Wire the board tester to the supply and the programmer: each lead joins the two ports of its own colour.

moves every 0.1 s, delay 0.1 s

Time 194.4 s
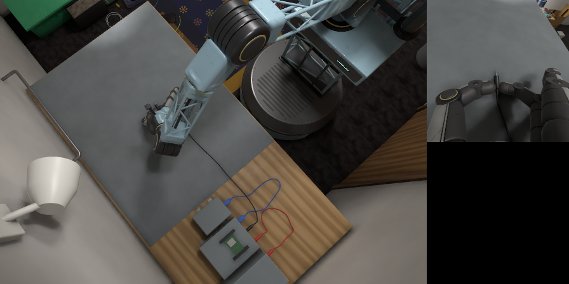C579 R441800347475569568587484547005t500484658i530604673m500512660r470617664e512664349

R511489487500494501500i500510493r500497503
R523483475500490502500t500510494i500510493m500485491r500500499
R532479466500486503500t500511494i500508494m500484491
R538480461500483503500t500512493i500506496r500499501
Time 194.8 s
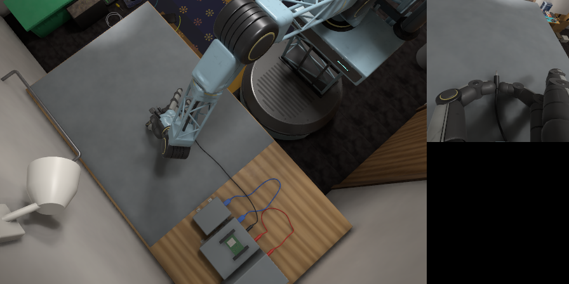C579 R447796340468569565582485556004t500483658i530610669m500511660r470613666e516659347

R539482460501482502500i500502498m500483490r500492505
R540485460501483502500t500513492i500499501m500482489r500492505
R540486459501483502500i500496503r500494504
R540487459501483503500i500493504r500492504
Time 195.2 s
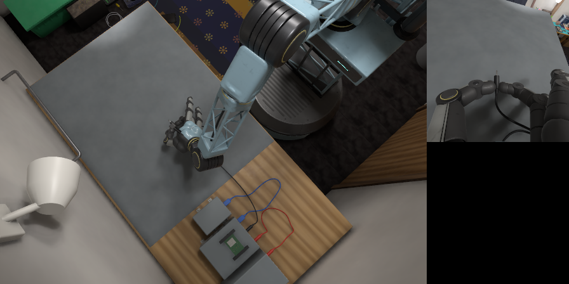C579 R460790326452567557568487572004t500484659i530612667m500511660r470607670e530648340

R540488460501483503500i500496502
R540490460500482503500i500498501
R540490460500482503500i500494503r500494503
R540491460500482503500
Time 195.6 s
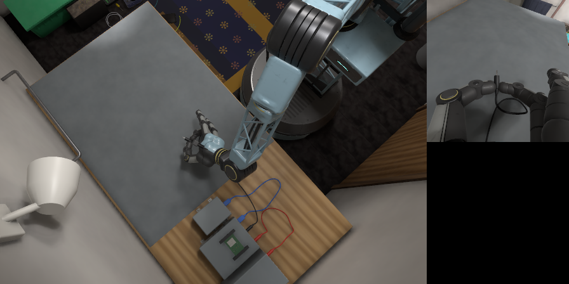C579 R477784308435564542547489588004t500484659i530607671m500511660r470599674e543641333

R541492460500483503500
R540492460499483502500i500495503
R540493460499484502500
R539495460499484502500
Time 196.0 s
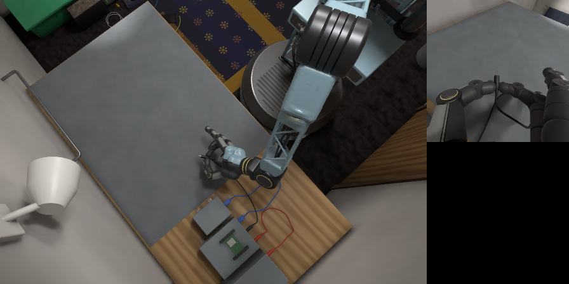C579 R493781291425562525525491597004t500484659i530599675m500511660r470595676e555637328

R540496459499484502500
R540496460499484501500
R540497460500485500500
R539499460500486500500
